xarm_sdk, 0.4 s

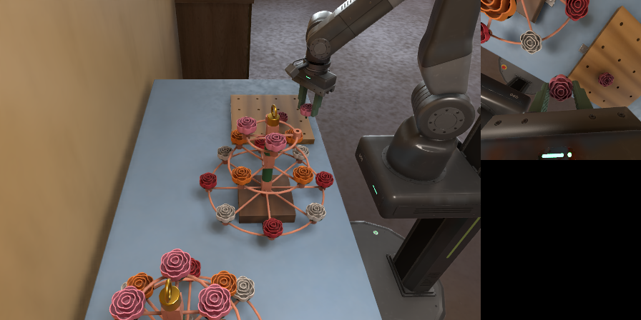R 335 -148 174, 0 -1 -100, 62 -79 1, 39. Base. Camera 571 662 727, -4 -73 -68, -100 4 2
arm.set_servo_cartesian([334.7, -148.0, 174.2, 179.5, 0.2, 38.2])
arm.set_gripper_position(300)
base.move(0.0, 0.0, 0.0)

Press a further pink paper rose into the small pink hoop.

arm.set_servo_cartesian([362.2, -73.3, 241.3, 179.9, 0.0, 38.2])
arm.set_gripper_position(298)
base.move(-0.1, -0.2, 0.0)
